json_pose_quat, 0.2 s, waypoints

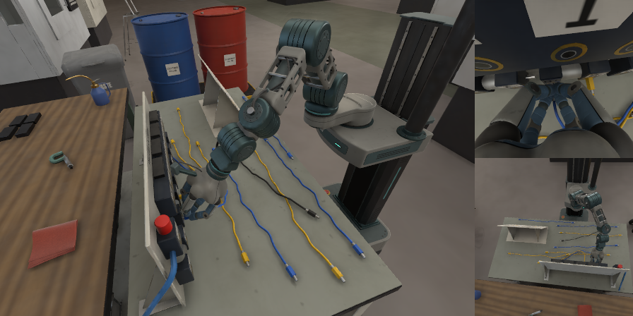R 739 216 99, 57 -6 -82, -65 -64 -40, 0, tips 0 -6 157, 10 0 159, 0 13 160, -15 0 160. Base. Camera 693 653 632, -18 -74 -65, -96 28 -6
{"arm": {"position": [0.739, 0.216, 0.099], "rotation": [0.098, -0.861, 0.411, -0.283], "gripper": 0.000, "thumb": [0.000, -0.006, 0.157], "index": [0.010, 0.000, 0.159], "middle": [0.000, 0.013, 0.160], "ring": [-0.015, 0.000, 0.160]}, "base": [0.000, 0.000, 0.000]}

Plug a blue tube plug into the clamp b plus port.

{"arm": {"position": [0.752, 0.216, 0.101], "rotation": [0.099, -0.861, 0.411, -0.284], "thumb": [0.000, 0.021, 0.139], "index": [-0.032, 0.000, 0.124], "middle": [0.000, -0.031, 0.125], "ring": [0.029, 0.000, 0.126]}}
